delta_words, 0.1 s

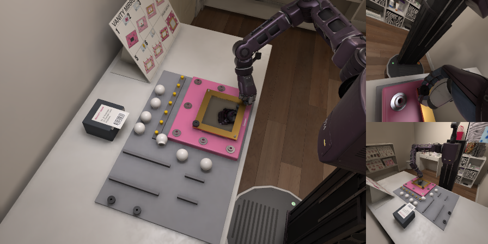R 283 878 736, -3 99 10, 38 10 -92, 19, tips 13 23 104, 21 55 105, 5 54 105, -9 34 48, -18 34 43. Base. Camera 943, 3 82 57, 100 -4 0

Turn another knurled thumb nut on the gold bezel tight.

R up 1 cw 25 close 14t501512497i499494499m501495498r500501499l500501499 B500500500
